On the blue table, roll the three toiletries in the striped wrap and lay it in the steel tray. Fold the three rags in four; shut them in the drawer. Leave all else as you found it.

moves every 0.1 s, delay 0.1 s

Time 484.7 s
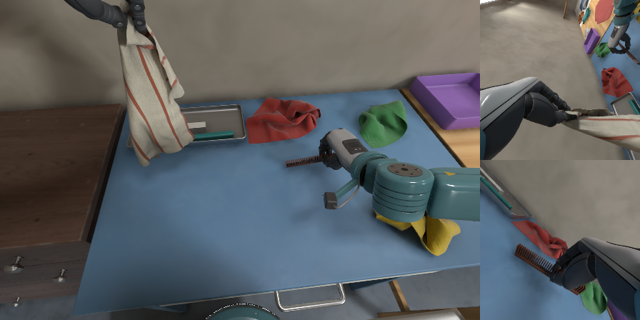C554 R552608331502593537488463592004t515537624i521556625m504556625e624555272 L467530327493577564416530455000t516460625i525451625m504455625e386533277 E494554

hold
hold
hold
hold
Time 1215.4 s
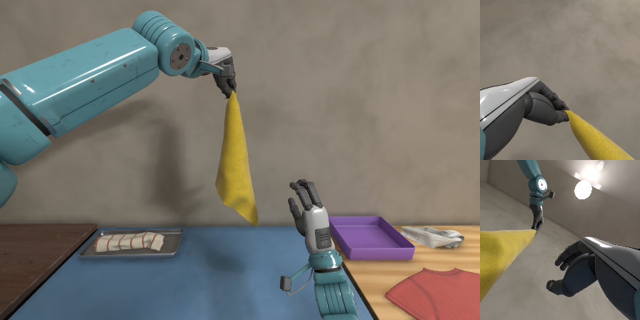C517 R533559373476474593506403475034t515523624i521571625m504572625e542609266 L495499390525571566475571434000t515461625i522450625m504451627e435516292 E500517

hold
hold
hold
hold
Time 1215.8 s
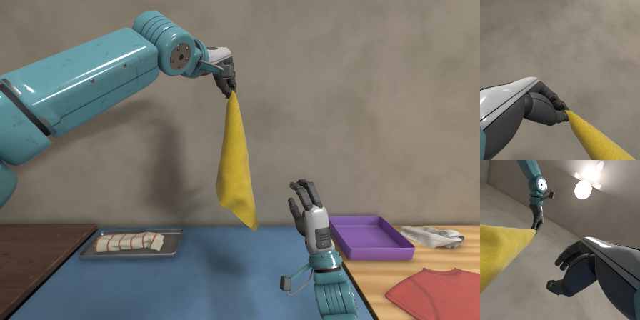C517 R533559373476474593506403475034t515523624i521571625m504572625e542609266 L495499390525571566475571434000t515461625i522450625m504451627e435516292 E500517

hold
hold
hold
hold
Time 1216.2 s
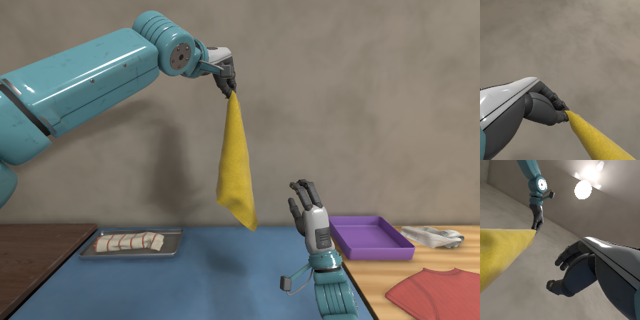C517 R533559373476474593506403475034t515523624i521571625m504572625e542609266 L495499390525571566475571434000t515461625i522450625m504451627e435516292 E500517

hold
hold
hold
hold
